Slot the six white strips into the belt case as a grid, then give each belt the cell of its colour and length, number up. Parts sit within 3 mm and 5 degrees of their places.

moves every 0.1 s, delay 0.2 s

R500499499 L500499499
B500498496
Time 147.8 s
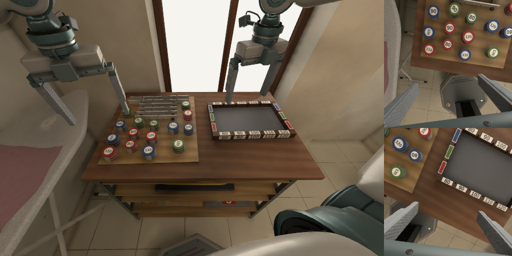C546 R547577355500600500595500532128e619492312 L437573327500600500595500532128e367518280 E481546

B502494487
B504487474
B505480461
B506474450
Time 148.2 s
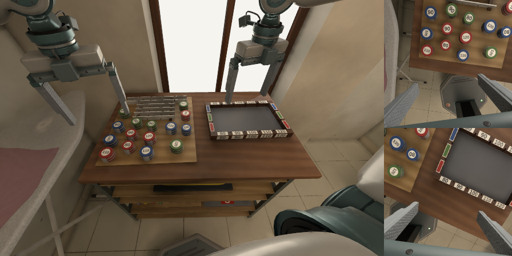C546 R548577355501600500595499532128e620492313 L437573327500600500595500532128e368518281 E481546

B507470440
R502499498 B508466431
L500499498 B508463425
B508461422
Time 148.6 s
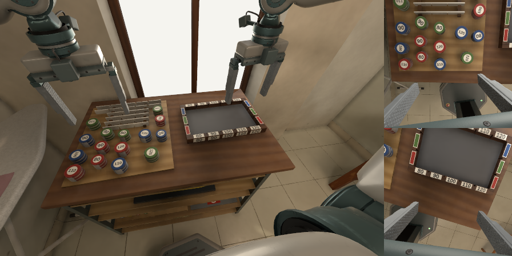C546 R548577355500600500595500532128e619492312 L437573327500600500595500532128e367518280 E481546

B508460420
B508460421
B508462425
B507466431
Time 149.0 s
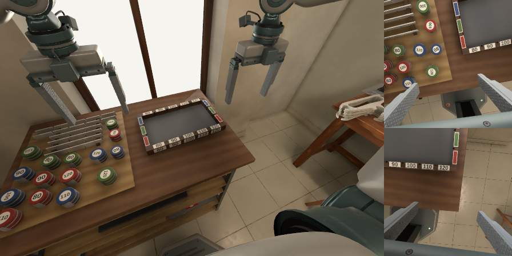C546 R547577354500600500595500532128e619492311 L437573327500600500595500532128e367518280 E481546

B506470439
B506475449
B505481461
B503487473
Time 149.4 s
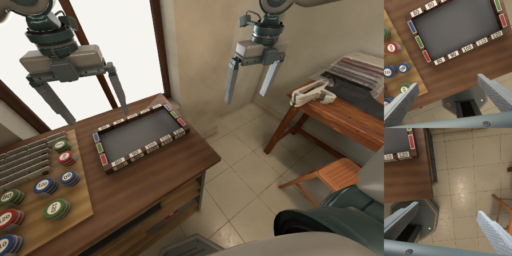C546 R547577354500600500595500532128e618492311 L436573326499600500595501532128e366518279 E481546

B502493486
hold
hold
hold
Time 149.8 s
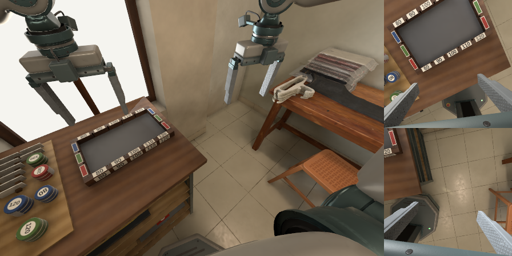C546 R547577354500600500595500532128e618492312 L436573327499600500595501532128e366518279 E481546

hold
hold
E504500
E522499
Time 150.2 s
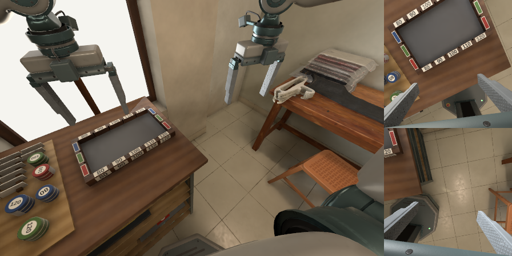C546 R547577354500600500595500532128e619492312 L437573327500600500595500532128e367518280 E481546

E552497
E586495
E616493
E634492
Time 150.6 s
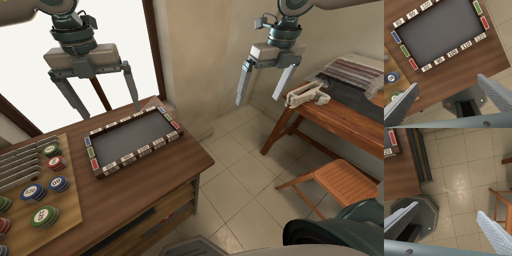C546 R567577345500600500599500516128e631492291 L454573336500600500599500516128e377518301 E490546

E638492
E626493
E599495
E563497
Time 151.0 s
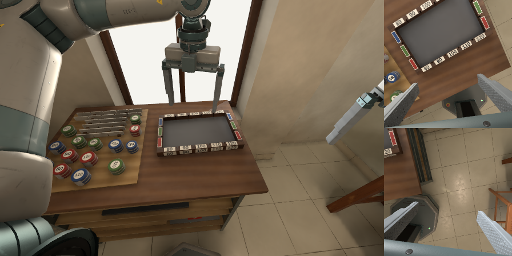C544 R619578292500600500592500461128e645493213 L517574344500600500592500462128e434519355 E522544

hold
hold
hold
hold
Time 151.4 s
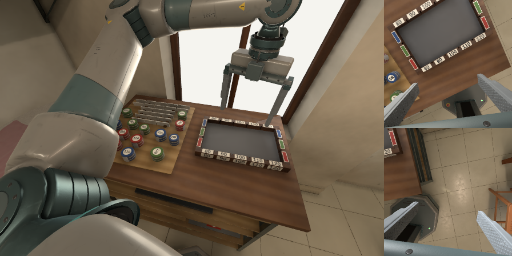C543 R630578265500600500582500443128e638493182 L542574338500600500582500443128e463519366 E535544

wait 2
L491505511500495500495
L482511522500489500487
L472518536500482500500
L465522545500478499491
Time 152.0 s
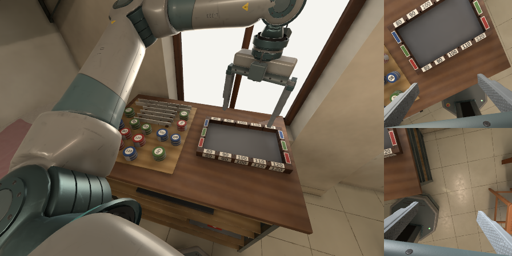C543 R630578264500600500582500442128e638493182 L541575339500600500583500444115e461520367 E535543

L461524551500475499500e452520505
L460525552500474500492e452520503
L460525553500474500500e455519501
L460526552501474500492e459521500
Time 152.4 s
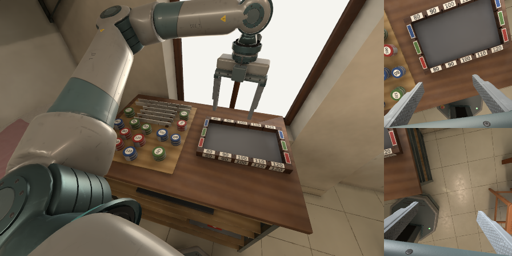C543 R630578264500600500582500442128e638493181 L531582353500600500594500466098e446527369 E535543

L460526553501474500500e462521499
L460526552501473500492e463518497
L460526553500473500500
L461526553501473500492
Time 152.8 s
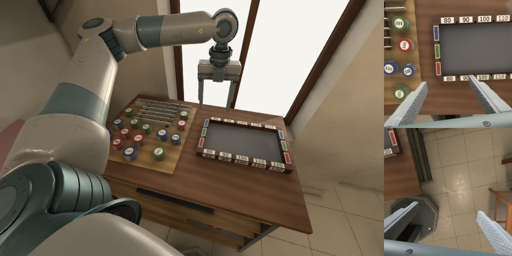C543 R630578264500600500582500442128e638493181 L519591370500600500600500494082e433533368 E535543

L461526552501474500500
L461526552501474501492
L460525552501474501500
L460525552500474500492
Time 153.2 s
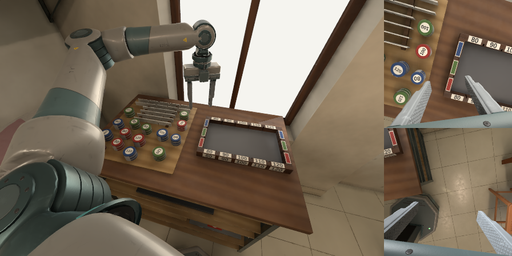C543 R630578264500600500582500442128e638493181 L507599387501600500597500523066e423539367 E535543

L461526552501474500500e487511497
L461526553501474500492
L461526553501474500500
L461525553501474500492
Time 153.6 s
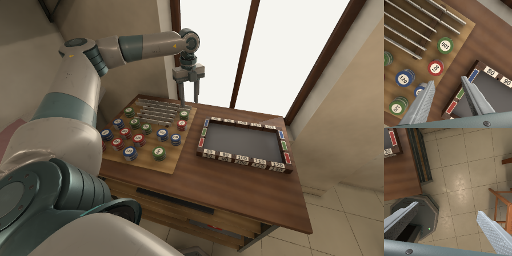C543 R630578264500600500582500442128e638493181 L495608404500600499587500550050e418543366 E535543

L460525553501474500500
L461525552501474501491
L461525552501474501500
L462525552501473501492
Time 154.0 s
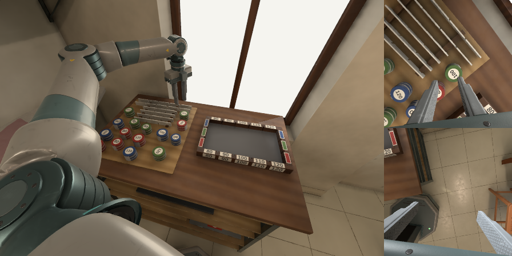C543 R630578264500600500582500442128e638493181 L483616421500600499569500573033e418547366 E535543

L462525552501473500500
L463525551501474500495
L466522547502477500500
L471518539502481500500
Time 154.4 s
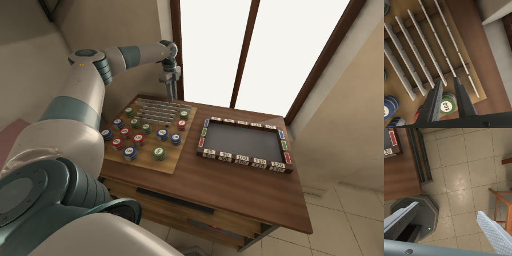C543 R630578264500600500582500442128e638493181 L471624438500600499545501589020e424552368 E535543

L481512526502487501500
hold
L498501504
hold
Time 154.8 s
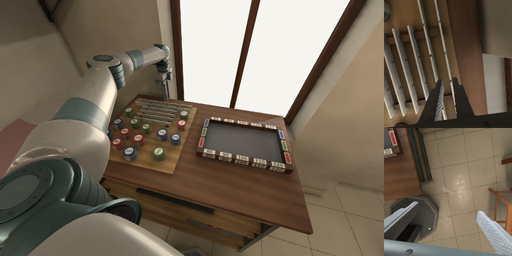C543 R630578264500600500582500442128e638493181 L462630450500600499526501597020e432555370 E535543

hold
hold
hold
hold
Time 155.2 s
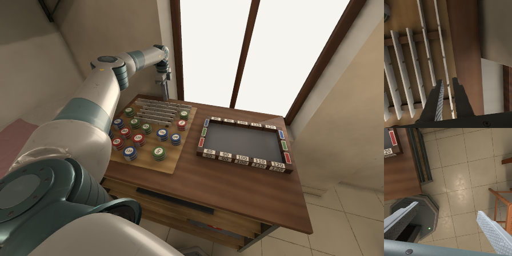C543 R630578264500600500582500442128e638493181 L461631450499600500525500597020e432555370 E535543

L500497498
hold
L500497498
hold
hold
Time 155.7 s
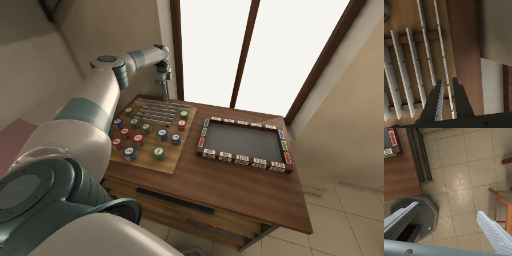C543 R630578264500600500582500442128e638493181 L461630450499600500525500597020e432555370 E535543

L491500500
L483503501500499499500
L481510502
R499499499 L486517501
L493522500
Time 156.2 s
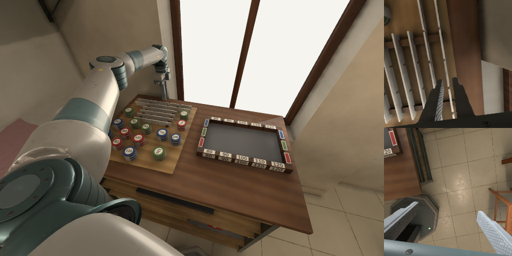C543 R630578264500600500582500442128e638493181 L458631451500600500524500597020e431556370 E535543

L498523499
L500520498
L500516498
L500509499
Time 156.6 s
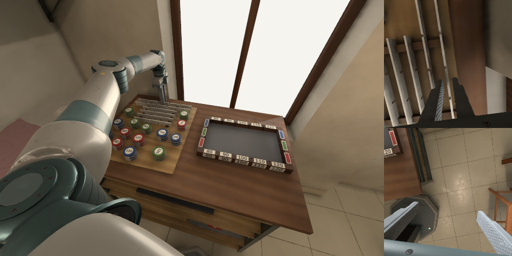C543 R630578264500600500582500442128e638493181 L456639451500600500524500597020e431560370 E535543

hold
hold
hold
hold
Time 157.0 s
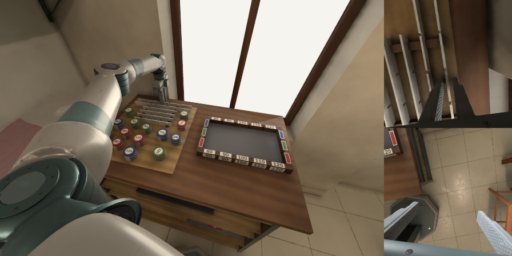C543 R630578264500600500582500442128e638493181 L456642451500600500524500597020e432561370 E535543

L500498498500500500480
hold
hold
hold
L500491498
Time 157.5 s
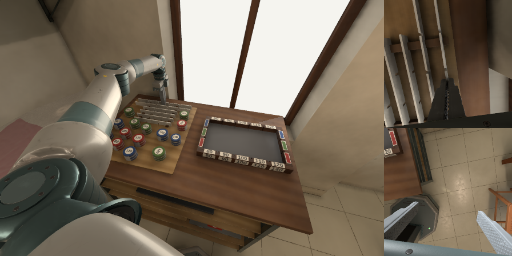C543 R630578264500600500582500442128e638493181 L456641451500600500524500597003e432561370 E535543

L500478498
L501466497500501500500
L504461495
Re501500504 L514464489e495479499
L529472480
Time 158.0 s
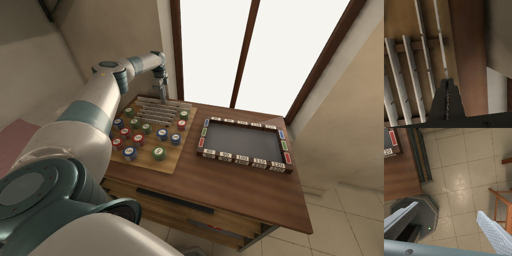C543 R630578264500600500582500442128e638493181 L456635451500600500524500597003e430557370 E535543

L543481471
L553488463
L558494460
L561497458
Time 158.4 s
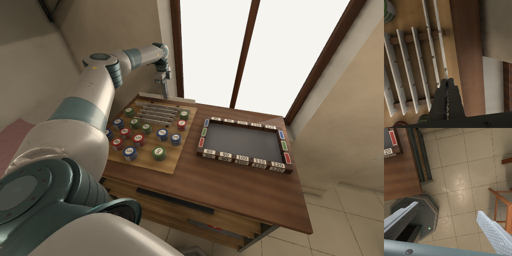C543 R630578264500600500582500442128e638493181 L465627445500600500525500597003e426552369 E535543

L562498458
L563498458
L563498458e524495506
L562499458
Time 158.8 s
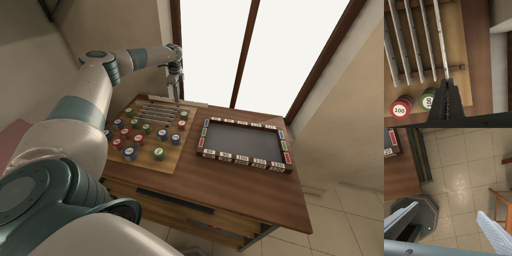C543 R630578264500600500582500442128e638493181 L484626433500600501525500597003e428551369 E535543

L562499458
L562499458
L562499458
L562499459
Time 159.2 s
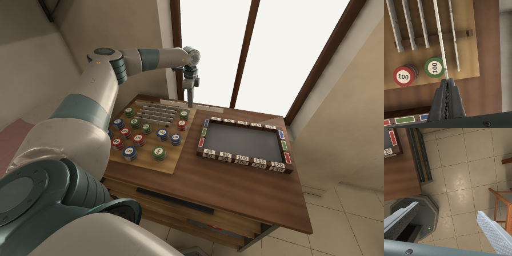C543 R630578264500600500582500442128e638493181 L504626420500600500525500597003e436549371 E535543

L562499459
L562499459e546498503
L561499459e550496502
L561498459
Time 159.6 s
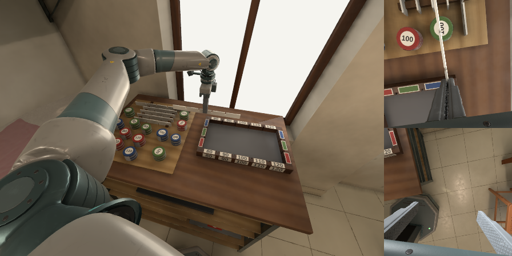C543 R630578264500600500582500442128e638493181 L524626407500600500525500597003e448549372 E535543

L561498459
L561499458
L560500459
L558501461
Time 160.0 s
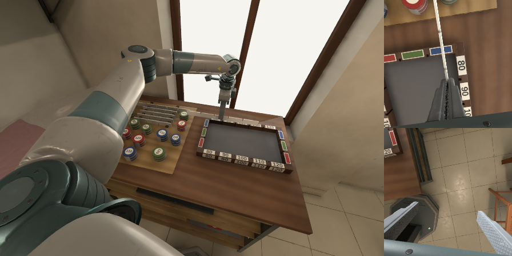C543 R630579264500600500582500442128e638493181 L543626394500600500525500597003e464548372 E535543

L549505467
L534512477
L519514487
L507511494
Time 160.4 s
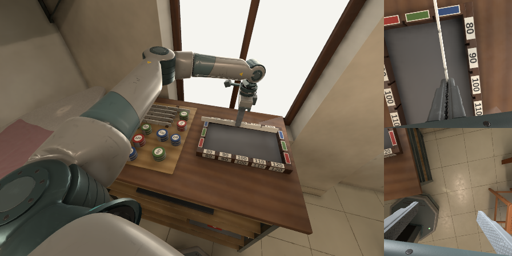C543 R630579264500600500582500442128e638493181 L561627383500600500525500597003e478550370 E535543

hold
hold
hold
hold
